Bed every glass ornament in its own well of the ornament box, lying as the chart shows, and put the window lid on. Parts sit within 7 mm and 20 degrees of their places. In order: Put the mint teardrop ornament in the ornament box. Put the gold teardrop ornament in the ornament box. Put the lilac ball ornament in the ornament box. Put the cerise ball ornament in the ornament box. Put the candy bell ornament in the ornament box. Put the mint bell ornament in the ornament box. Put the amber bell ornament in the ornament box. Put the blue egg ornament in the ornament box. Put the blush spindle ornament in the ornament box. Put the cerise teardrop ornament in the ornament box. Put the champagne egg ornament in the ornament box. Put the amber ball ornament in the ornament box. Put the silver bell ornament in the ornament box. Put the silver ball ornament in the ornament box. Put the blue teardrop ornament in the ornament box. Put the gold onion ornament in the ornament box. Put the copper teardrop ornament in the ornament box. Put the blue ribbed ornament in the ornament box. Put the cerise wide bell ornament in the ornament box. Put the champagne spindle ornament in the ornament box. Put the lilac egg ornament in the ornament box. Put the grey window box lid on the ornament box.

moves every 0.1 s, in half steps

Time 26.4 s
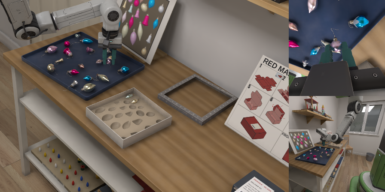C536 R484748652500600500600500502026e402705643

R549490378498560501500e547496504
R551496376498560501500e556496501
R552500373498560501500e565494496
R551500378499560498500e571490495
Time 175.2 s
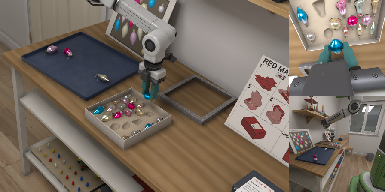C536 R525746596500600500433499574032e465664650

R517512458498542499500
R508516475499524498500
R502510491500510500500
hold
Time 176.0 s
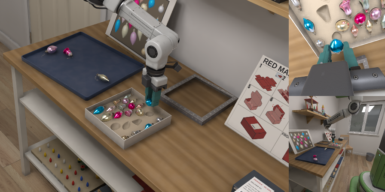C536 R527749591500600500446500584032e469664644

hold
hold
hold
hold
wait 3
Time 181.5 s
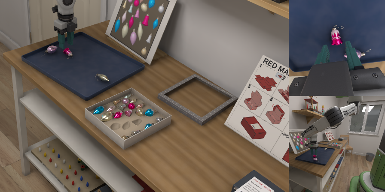C536 R432756696500600500436500424040e362662670

hold
hold
R500510500
R500520500500498500500
R501528498
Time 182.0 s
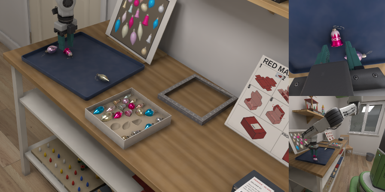C536 R432758696500600500436500423040e362663670

R499528498499500498497
R500524500499500498496
R498516501
hold
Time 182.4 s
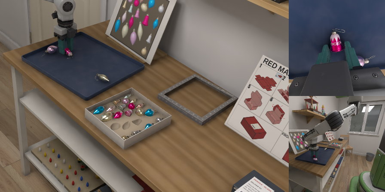C536 R432763695500600500436500423036e363666669

R500502500501500502497
hold
R500498500500500500497
R500498500
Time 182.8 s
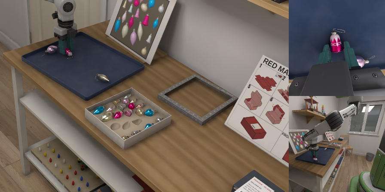C536 R432763696500600500436500423033e364666669

hold
hold
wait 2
R500468500e492476508
R501438498
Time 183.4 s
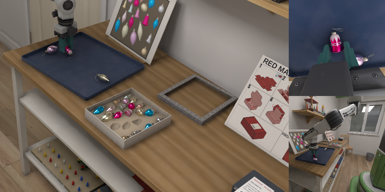C536 R432759696500600500436500423033e363665669

R507426488500496500500
R519434470500490500500
R540452443500478500500
R558470417500468500500
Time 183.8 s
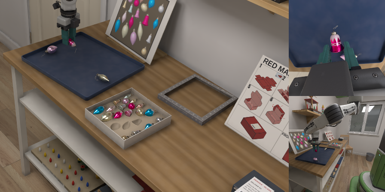C536 R438747687500600500445500416033e361659671

R568488400498464501500e540526508
R569496396498462501500
R571500395500462500500
R571500397500462500500
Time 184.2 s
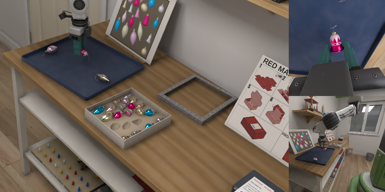C536 R452746665500600500470500405033e370666672

R571500397500462500500
R569500398498460501500
R571500395498460501500
R571498397500462500500
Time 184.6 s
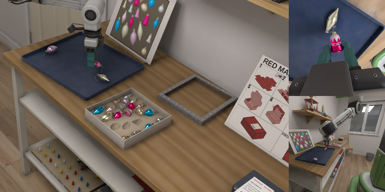C536 R467746643500600499498499400033e386679669

R571498395500462500500
R569500398500462500500
R569500398500460500500
R569500398499460498500e593546445
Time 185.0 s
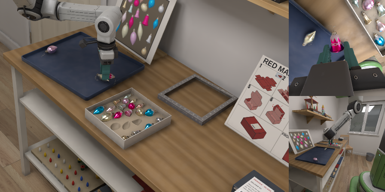C536 R482746622500600500526500403033e405691660

R571500395499462498500
R571500397500462500500
R569498396500462500500
R569498398499462498500
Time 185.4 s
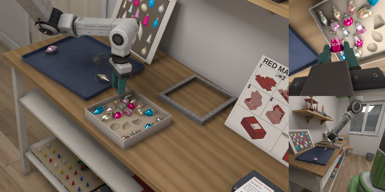C536 R496746600499600500551500414033e424699645

R569500398501462498500e588510430
R568502402501464498500e588500434
R559504413499468498500e575494442
R549508430499474498500
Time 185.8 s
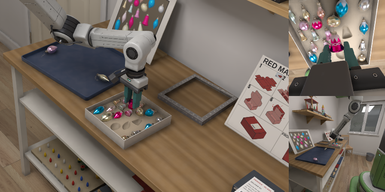C536 R509746580499600500571501430033e442700631

R535510455499482498500
R520512476499490498500
R509508493
hold
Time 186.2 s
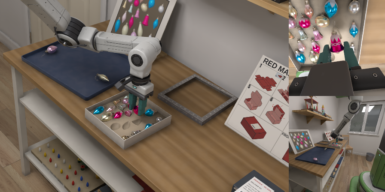C536 R513749576500600500576500434033e447700626

hold
R500500500
hold
hold
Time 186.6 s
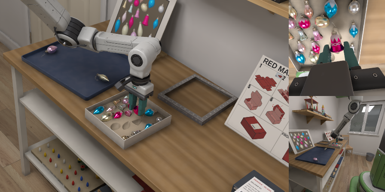C536 R513749576500600500575500434033e447700626

hold
hold
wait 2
R500514500
R498532499500498500500
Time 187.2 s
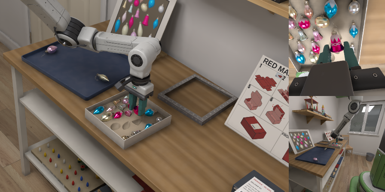C536 R513750576500600500575500434033e446700626

R498550499
R499556498
R500546500
R498528501500500500504
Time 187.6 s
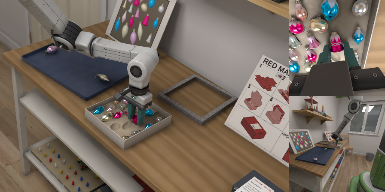C536 R512760575500600500576500435033e444702623

R500512500
R500504500
hold
hold
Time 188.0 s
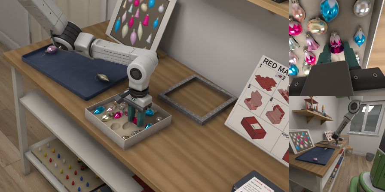C536 R512762575500600500576500435033e444703623

hold
hold
hold
hold
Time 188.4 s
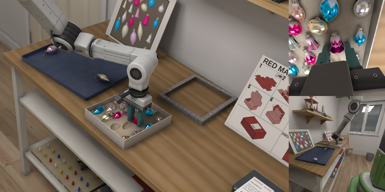C536 R512762576500600500576500435037e444703623

hold
hold
hold
hold
R500460500e510490512
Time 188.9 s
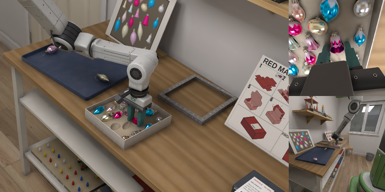C536 R512762576500600500576500435037e444703623

R499426502500502500500e514484521
R490422524500516500500e503484534
R475444546500534500497e482488547
R462466579500556500500e459488568
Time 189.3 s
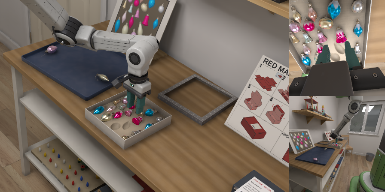C536 R510748580501600500568499426037e443700630

R451484599501572502500e442484583
R446494611501580502500e434476591
R444500611501582502500e431466594
R442500614501584502500e430456592
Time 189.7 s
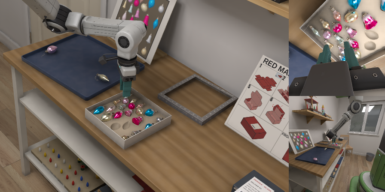C536 R500746602501600500519500402034e430695648

R442500614501584502500e429446588
R444500613501582502500e429440582
R444502613501582502500e430436576
R446504612500582500500e429434565
